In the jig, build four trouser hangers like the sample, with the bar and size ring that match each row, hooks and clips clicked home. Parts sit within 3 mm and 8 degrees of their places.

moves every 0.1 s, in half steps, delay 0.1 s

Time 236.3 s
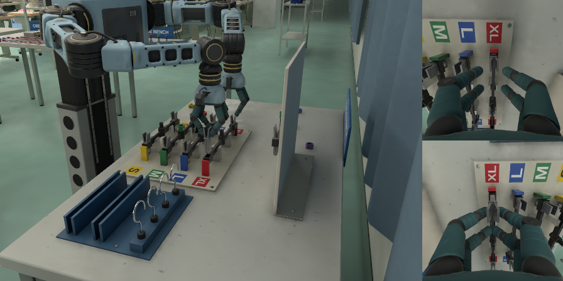C524 R501602491500600499405500532009t519488630i519513631m481505628r481493628e426546471 L519607545500600500595500469031t518524631i519476631m481476631r481524631e514535620

R490498507t500510496i500483492m500493496r500508496 L490500507 B504500500
R487500509 L487500509 B506499500
R484500512 L484500512 B508499500
R478500513i500482492 L479498512 B510499501
R474500516 L474498516 B512499501
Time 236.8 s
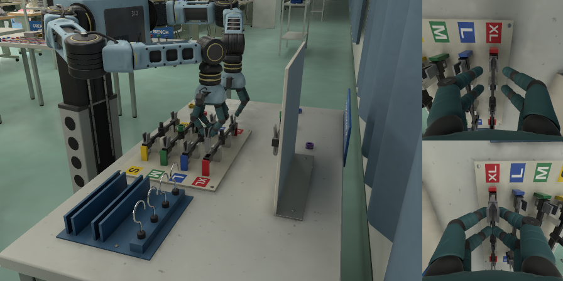C524 R501602491500600499405501532008t519488630i519513631m481505627r481493628e427546469 L519607545500600500595500469031t518524631i519476631m481476631r481524631e516534620

R471498518e489492491 L472498520 B513498501
R470498519e486494490 L471500521 B514498500
R468498520 L468500520 B515498500
R465498523 L466498522 B515498501
R465500523 L465498523 B515498501
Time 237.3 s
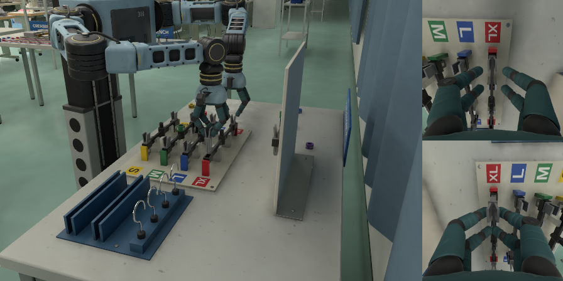C524 R502602490501600499405501532008t519488630i519513631m481505627r481493628e430546463 L520607545500600500595500469031t518524631i519476631m481476631r481524631e522534619

R465498523 L465498523500502500500 B515499500
R465498523 L466500524 B515499500
R466498522 L467500523 B515498501
R468500520 L469500522 B514498501
R471500518 L471498518 B512499501
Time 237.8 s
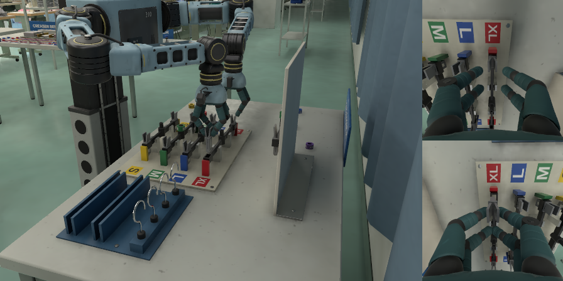C524 R502602490501600499405501531008t519488630i519513631m481505627r481493628e433546456 L520607545500600499595499468031t518524631i519476631m481476631r481524631e529533619

R473500517t500511496i500481491m500492496r500509496 L473498517 B511499500
R476498517 L477498516 B509499500
R480498514 L482500513 B507499500
R485498510t500510496i500482492r500508496 L485500510 B505499501
R489498508i500483492m500493497r500507497 B504499500
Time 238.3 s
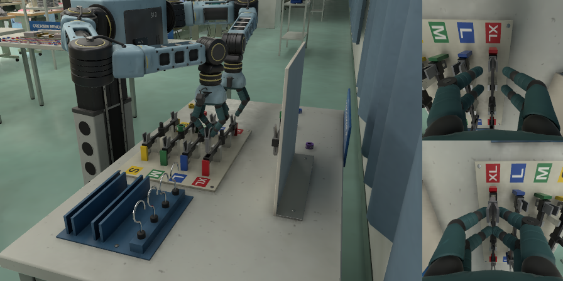C524 R501602491500600499405501531008t519488631i519513631m481505627r481493628e435546452 L519607545500600500595500468031t518524631i519476631m481476631r481524631e534533618

L493498505
Rt500509496i500484493m500495497r500506497
Rt500508497m500495498
Ri500485494r500505498
Ri500485493r500506497 L498500501
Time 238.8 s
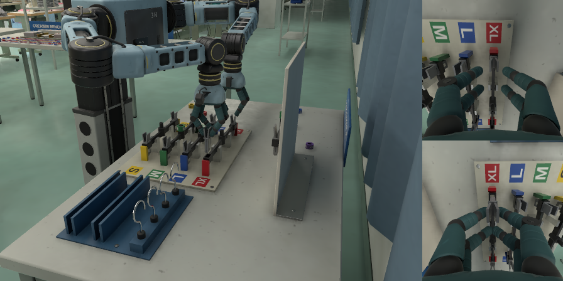C524 R501602491500600499405500531009t519488631i519513631m481505628r481493628e435546451 L519607545500600500595500468031t518524631i519476631m481476631r481524631e535533618

hold
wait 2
R498508501502500499500 L500516500500498500500
R501516502 L502532499
R500520500 L502538499500498500500
R500520500 L501534502
